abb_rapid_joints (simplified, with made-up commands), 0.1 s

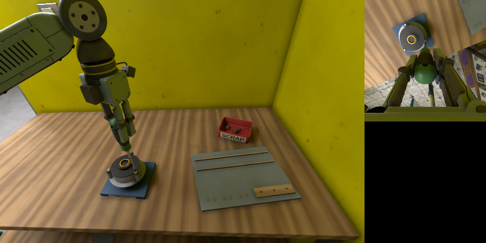R joints -72 112 62 103 61 110 -32, 627 109 247, 0 0 -100, -16 -99 -1, 31. Torso joints 608. Base. Camera 359 -165 511, 75 30 -58, 33 -94 -6
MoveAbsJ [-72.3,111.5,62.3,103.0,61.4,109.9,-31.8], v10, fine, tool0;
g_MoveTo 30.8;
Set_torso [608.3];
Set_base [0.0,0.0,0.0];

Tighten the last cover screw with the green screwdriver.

MoveAbsJ [-72.2,111.0,62.2,103.2,61.8,109.9,-3.0], v20, fine, tool0;
g_MoveTo 21.6;
Set_base [0.0,-0.1,0.0];
